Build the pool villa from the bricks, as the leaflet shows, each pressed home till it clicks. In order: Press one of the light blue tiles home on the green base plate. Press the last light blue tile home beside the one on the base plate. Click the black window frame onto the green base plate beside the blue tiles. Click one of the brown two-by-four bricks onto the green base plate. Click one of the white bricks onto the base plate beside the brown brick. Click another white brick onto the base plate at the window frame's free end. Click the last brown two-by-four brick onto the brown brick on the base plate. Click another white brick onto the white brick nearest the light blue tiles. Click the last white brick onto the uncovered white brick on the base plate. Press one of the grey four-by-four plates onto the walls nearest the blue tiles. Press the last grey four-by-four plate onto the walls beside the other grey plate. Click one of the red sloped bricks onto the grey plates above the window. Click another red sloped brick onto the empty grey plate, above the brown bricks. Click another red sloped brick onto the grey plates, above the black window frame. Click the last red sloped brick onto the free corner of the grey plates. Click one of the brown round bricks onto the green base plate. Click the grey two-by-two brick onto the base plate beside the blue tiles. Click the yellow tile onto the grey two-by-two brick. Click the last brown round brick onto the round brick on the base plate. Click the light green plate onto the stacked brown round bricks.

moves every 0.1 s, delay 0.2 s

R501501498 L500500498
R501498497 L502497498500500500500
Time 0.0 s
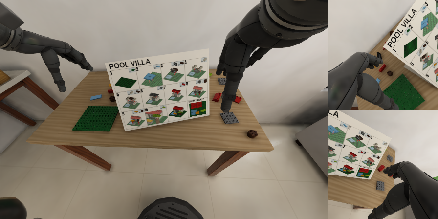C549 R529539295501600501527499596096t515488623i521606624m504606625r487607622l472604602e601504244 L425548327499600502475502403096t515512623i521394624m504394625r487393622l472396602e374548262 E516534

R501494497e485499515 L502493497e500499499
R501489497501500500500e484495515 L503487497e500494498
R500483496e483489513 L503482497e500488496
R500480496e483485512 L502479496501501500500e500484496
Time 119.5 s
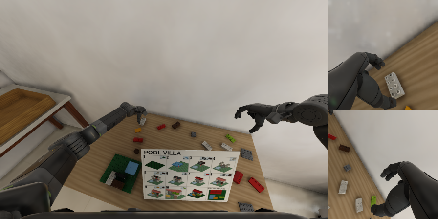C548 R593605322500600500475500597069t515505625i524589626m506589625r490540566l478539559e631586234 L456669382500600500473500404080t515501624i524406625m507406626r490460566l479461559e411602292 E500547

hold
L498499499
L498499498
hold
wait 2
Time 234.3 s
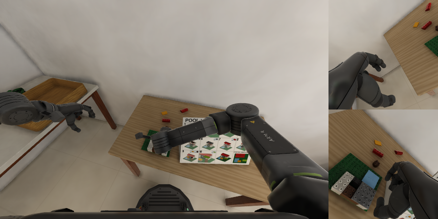C547 R499644322500600499521501598029t516517608i516578609m506544574r490540566l478539560e571580310 L408605324500600500474500403068t515495624i524411626m506412625r490460566l479461560e366532235 E500547

R509455501500498500500i500499500e510473504
R513455502500497500500e515471502
R521457503500496500500e525471498
R528461504499494500500
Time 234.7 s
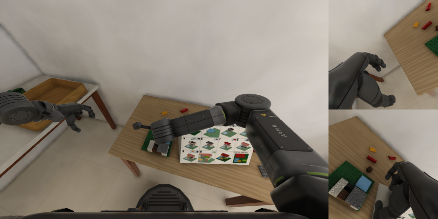C547 R501626322500600500520500598035t515512611i515581612m506544574r490540566l479539560e574570311 L408605324500600500474500403068t515495624i524411626m506412625r490460566l479461560e366532235 E500547

R536467506500492500500
R543473507500491500500
R549482508500490500500
R552488509500489500500
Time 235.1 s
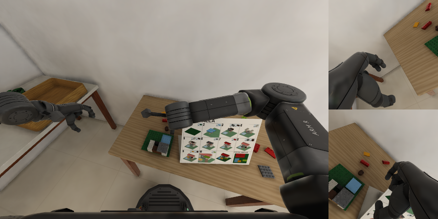C547 R512609324500600500511500599035t515513611i515581612m506544574r490540566l479539560e588559308 L408605324500600500474500403068t515495624i524411626m506412625r490460566l479461560e366532235 E500547

R552495508500489500500e558494454
R553498509500489500500e552495449
R554499509500489500500
R554499509500489500500
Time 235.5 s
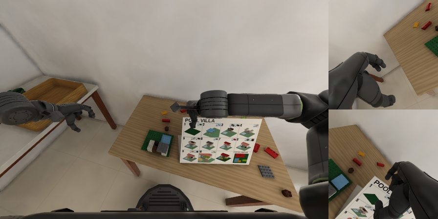C547 R532604328500600500496500600035t515513611i515581612m506544574r490540566l479539560e612555292 L408605324500600500474500403068t515495624i524411626m506412625r490460566l479461560e365532235 E500547

R549500508501490500500
R540501507501491500500
R529502505500494500500
R519503504500496500500
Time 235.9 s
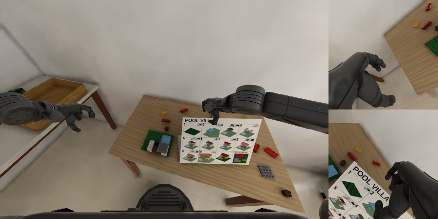C547 R553604332500600500481500598035t515513611i515581612m506544574r490540566l479539560e629556270 L408606324500600500474500403068t515495624i524411626m506412625r490460566l479461560e365532236 E500547

R510503502
hold
hold
hold
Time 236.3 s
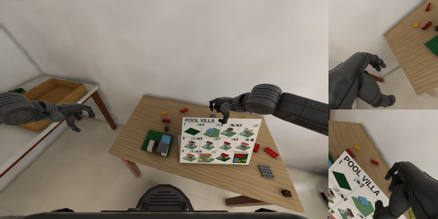C547 R562605333500600500474500597035t515513611i515581612m506544574r490540566l479539560e632556262 L408605324500600500474500403068t515495624i524411626m506412625r490460566l479461560e365532236 E500547

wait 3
Re499509500
Re499516500
Re499516500
Re499516500
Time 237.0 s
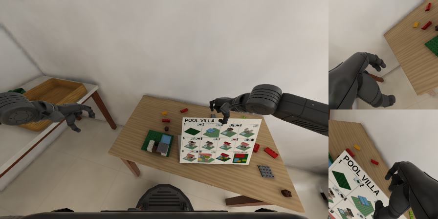C547 R562606333500600500474500597035t515513611i515581612m506544574r490540566l479539560e632558262 L408606324500600500474500403068t515495624i524411626m506412625r490460566l479461560e365533236 E500547

Re498518500
Re497520500
Re496519501
Re496519501
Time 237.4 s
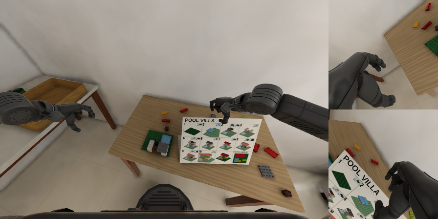C547 R562605333500600500474500597035t515513611i515581612m506544574r490540566l479539560e632564261 L408605324500600500474500403068t515495624i524411626m506412625r490460566l479461560e365532236 E500547

Re495522501
Re493525501
Re491526502
Re490527502
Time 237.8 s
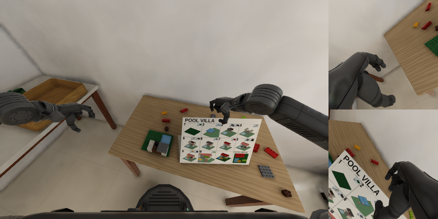C547 R562605333500600500474500597035t515513611i515581612m506544574r490540566l479539560e630573262 L408605324500600500474500403068t515495624i524411626m506412625r490460566l479461560e365532236 E500547

Re487530503
Re485532503
Re481534504
Re481530504
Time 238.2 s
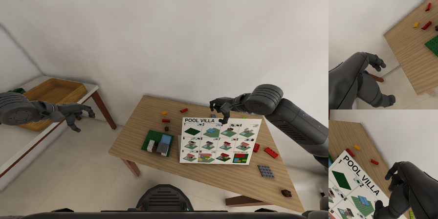C547 R563605333500600500474500597035t515513611i515581612m506544574r490540566l479539560e626584262 L408605324500600500474500403068t515495624i524411626m506412625r490460566l479461560e365532236 E500547

hold
hold
hold
B497501499
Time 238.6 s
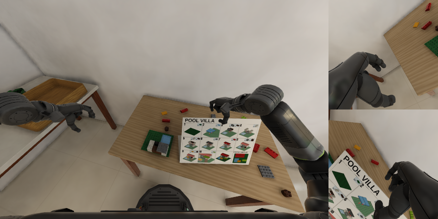C547 R562606333500600500474500597035t515513611i515581612m506544574r490540566l479539560e620596263 L408606324500600500474500403068t515495624i524411626m506412625r490460566l479461560e365532236 E500547

B486504499
B473509498
B466511497
B469511497
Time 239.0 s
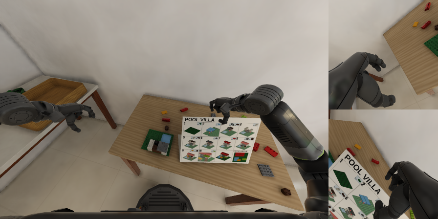C548 R562606332500600499474500597035t515513611i515581612m506544574r490540566l479539560e619596262 L407606323500600499474499403068t515495624i524411626m506412625r490460566l479461560e365532234 E500547

B482506499
hold
hold
hold
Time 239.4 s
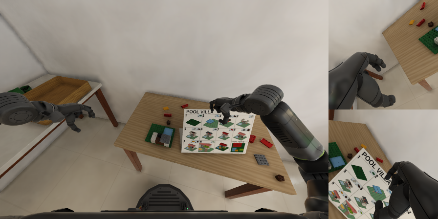C547 R563604334500600501474499597035t515513611i515581612m506544574r490540566l479539560e621596268 L408605325500600501474501403068t515495624i524411626m506412625r490460566l479461560e367532240 E500547

hold
hold
hold
hold
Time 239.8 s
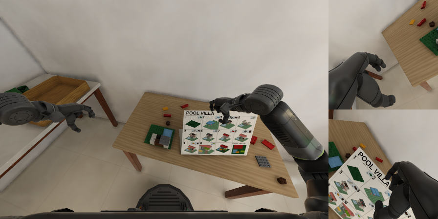C548 R562606333500600500474500597035t515513611i515581612m506544574r490540566l479539560e619596262 L408606323500600499474499403068t515495624i524411626m506412625r490460566l479461560e365532234 E500547

hold
hold
hold
R511506497500501500500
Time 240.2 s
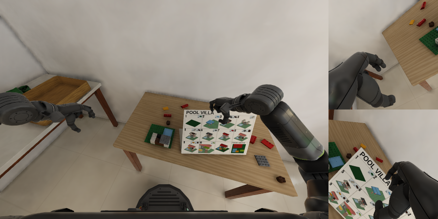C547 R563605333500600500474500597035t515513611i515581612m506544574r490540566l479539560e620596264 L408606324500600500474500403068t515495624i524411626m506412625r490460566l479461560e365532236 E500547

R522513493500502500500
R533522489500504500500
R541527488500505500500
R545529487500505500500
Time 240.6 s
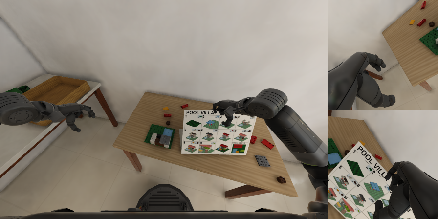C547 R568609331500600500476500597035t515513611i515581612m506544574r490540566l479539560e623595258 L408606324500600500474500403068t515495624i524411626m506412625r490460566l479461560e365532236 E500547

R545529487500505500500e514483452
R544530487500505500500e507490456
R544531487500505500500e500500460
R544530487499505500500
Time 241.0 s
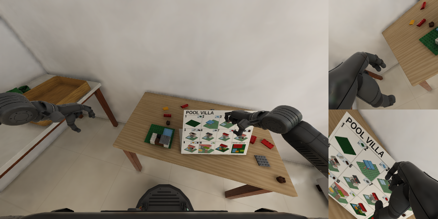C547 R586622326500600501483499599035t515513611i515581612m506544574r490540566l479539560e630588238 L408606324500600500474500403068t515495624i524411626m506412625r490460566l479461560e365532236 E500547

R545531486499506500500
R544530487500506499500
R544530487500505499500
R544530487499505499500
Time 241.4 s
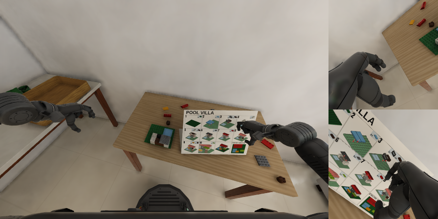C547 R605634321499600500491500600035t515513611i515581612m506544574r490540566l479539560e629590223 L408605324500600500474500403068t515495624i524411626m506412625r490460566l479461560e365532236 E500547

R544530487499505500500
R544530488500506500500
R544530488500506499500
R544529488500505499500
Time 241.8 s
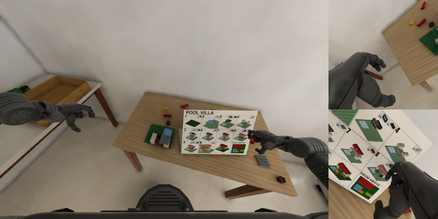C547 R623647315499600500498500600035t515513611i515581612m506544574r490540566l479539560e625593214 L408605324500600500474500403068t515495624i524411626m506412625r490460566l479461560e365532236 E500547

R543529488500505500500
R541530489500505500500
R538530490500505499500
R530528492
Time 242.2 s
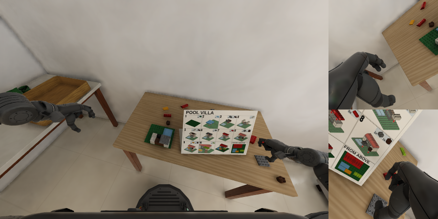C547 R642659309499600500506500600035t515513611i515581612m506544574r490540566l479539560e624595212 L408605324500600500474500403068t515495624i524411626m506412625r490460566l479461560e365532236 E500547

R519526495500502500500
R509520498
R503514500
R500507501
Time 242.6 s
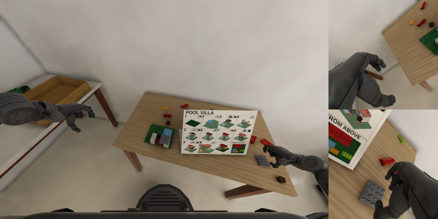C547 R653671306499600500510500599035t515513611i515581612m506544574r490540566l479539560e622599215 L408605324500600500474500403068t515495624i524411626m506412625r490460566l479461560e365532236 E500547

hold
hold
R500500500
hold
R499505501
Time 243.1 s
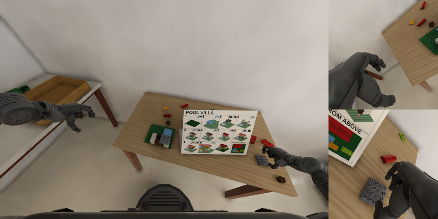C547 R653674306499600500510500599035t515513611i515581612m506544574r490540566l479539560e621601216 L408605324500600500474500403068t515495624i524411626m506412625r490460566l479461560e365532236 E500547

R499514501500501499500
R499520501
R499518501
R499514501
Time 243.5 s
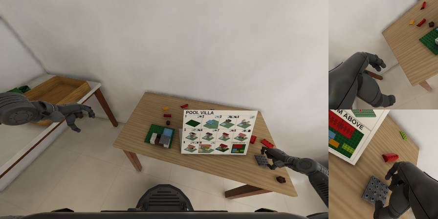C547 R653678306500600500511500599035t515513611i515581612m506544574r490540566l479539560e620603217 L408605324500600500474500403068t515495624i524411626m506412625r490460566l479461560e365532236 E500547

R500510501
R500507500
hold
hold
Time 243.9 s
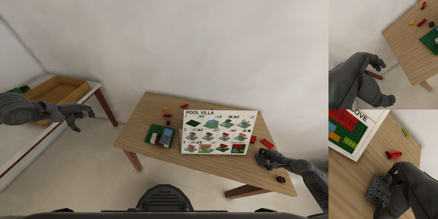C547 R654682307500600500511500599034t515513610i515581612m506544574r490540566l479539560e619606220 L408605324500600500474500403068t515495624i524411626m506412625r490460566l479461560e365532236 E500547

hold
Rt501505497
hold
hold
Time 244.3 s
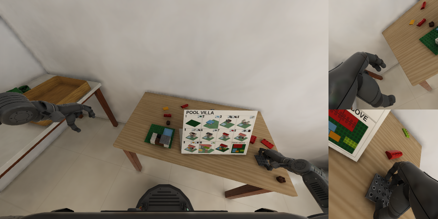C547 R654682307501600500511500599034t515513610i515581612m506544574r490540566l479539560e619606220 L408606324500600500474500403068t515495624i524411626m506412625r490460566l479461560e365533237 E500547

Rt500502500i501495500
Rt499506500i501490499m500500497r500500497l500500498
Rt500511499i502485497l501500497
Ri502485497m500500497r500500497
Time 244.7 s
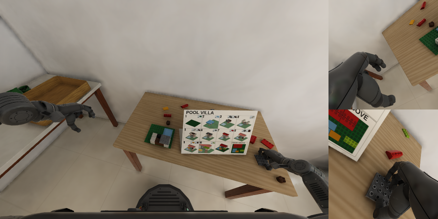C547 R654683307501600501511499599033t516515608i515582611m506544574r490540566l479539560e618606220 L408606324500600500474500403068t515495624i524411626m506412625r490460566l479461560e365533236 E500547

Rt500512498m500500497r500500497l501501497
R500505499m500500497r500500497
Rm500500497r500500497l500500498
Rm500500497r500500497l500500498
hold
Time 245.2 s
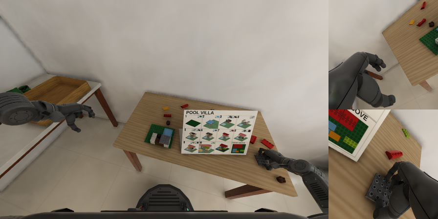C547 R654683307501600501511499599033t516515608i515582611m506544569r490540561l479540556e618606220 L408606324500600500474500403068t515495624i524411626m506412625r490460566l479461560e365532236 E500547

Rm500500497r500501497l500501498
hold
Rm500500497l500501498
hold
Ri502485496m500501498r500501499
R500503499
R500500499
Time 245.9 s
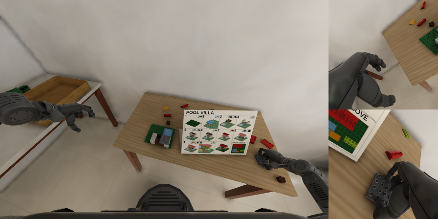C547 R654683307501600501511499599033t516515608i515582611m506544563r490541557l478541552e618606220 L408606324500600500474500403068t515495624i524411626m506412625r490460566l479461560e365532236 E500547

R500494499r499501499l500501499
R500488500
R500483501
R499482500
R499482501
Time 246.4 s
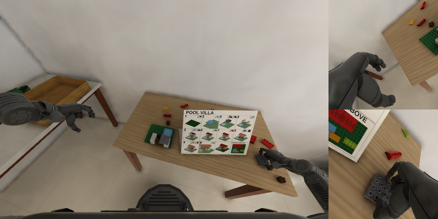C547 R653681306500600500511500599033t516515608i515581611m506545563r490543556l478542551e619604218 L408605324500600500474500403068t515495624i524411626m506412625r490460566l479461560e365532236 E500547

R500482501
R500483501
R500484501
R499484501
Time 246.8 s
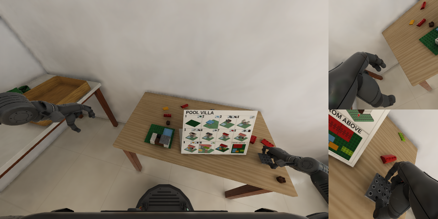C547 R653673306500600500511500599033t516515608i515581611m506545563r490543556l478542551e621601216 L408605324500600500474500403068t515495624i524411626m506412625r490460566l479461560e365532236 E500547

R500483501
R499482501
R499481501
R499480501499499500500
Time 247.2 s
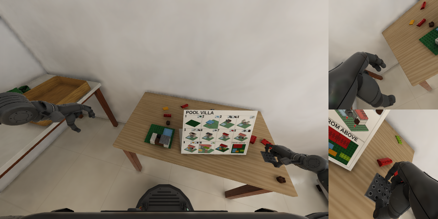C547 R653667306500600500511500599033t516515608i515581611m506545563r490543556l478542551e623597214 L408605324500600500474500403068t515495624i524411626m506412625r490460566l479461560e365532236 E500547

R498479501
R497477502e505488495
R495475501500499500500e505488495
R492473502500498500500
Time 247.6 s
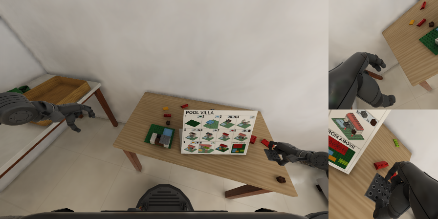C547 R653658306501600500510500599033t516515608i515581611m506545563r490543556l478542551e624594212 L408605324500600500474500403068t515495624i524411626m506412625r490460566l479461560e365532236 E500547

R489472503500498500500t499512497
R484471504500497501500
R479472504499495501500
R472474505499493500500
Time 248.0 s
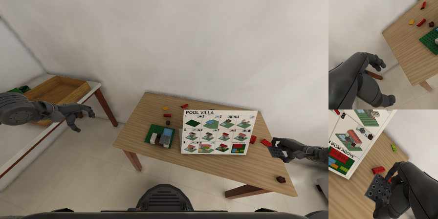C547 R650647307501600500508500600033t516515608i515581611m506545563r490543556l478542551e626589210 L408605324500600500474500403068t515495624i524411626m506412625r490460566l479461560e365532236 E500547

R464477507500491500500
R456482508500490500500
R450487509500488500500e504493504
R446494509500487500500e506492508
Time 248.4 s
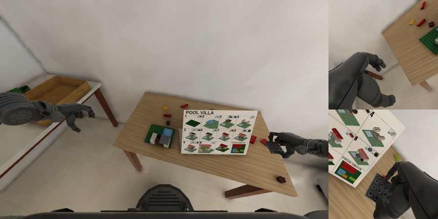C547 R639637308501600500499500600033t516515608i515581611m506545563r490543556l478542551e626587209 L408605324500600500474500403068t515495624i524411626m506412625r490460566l479461560e365532236 E500547

R444498510500487501500
R443500510499487501500
R443499510500486501500
R442499511500486501500
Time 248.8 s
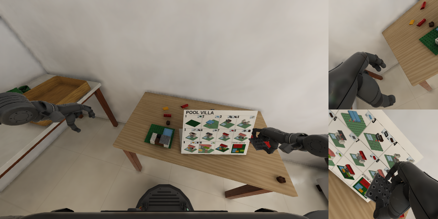C547 R617633312501600500481500598033t516515608i515581611m506545563r490543556l478542551e629584212 L408605324500600500474500403068t515495624i524411626m506412625r490460566l479461560e365532236 E500547

R442500511500486501500
R448500509500488500500
R457500507500490500500
R465500506501492501500e499504524
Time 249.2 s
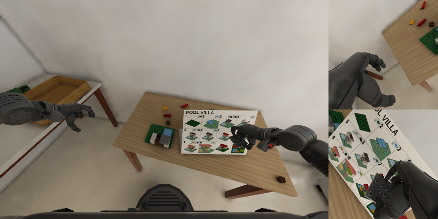C547 R593633316500600499462501592033t516515608i515581611m506545563r490543556l478542551e633578223 L408605324500600500474500403068t515495624i524411626m506412625r490460566l479461560e365532236 E500547

R465500507501492501500e489536517
R454500508500489501500e480555523
R446499510500487501500
R443499511500486500500
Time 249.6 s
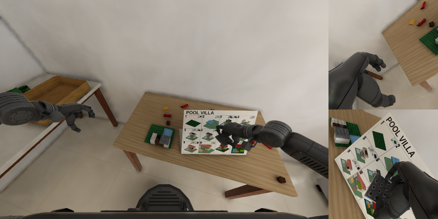C547 R576634318501600500450501587033t516515608i515581611m506545563r490543556l478542551e634580234 L408606324500600500474500403068t515495624i524411626m506412625r490460566l479461560e365532236 E500547

R443499510500487500500
R443499510500487500500
R444499509500487501500
R444500509500486501500
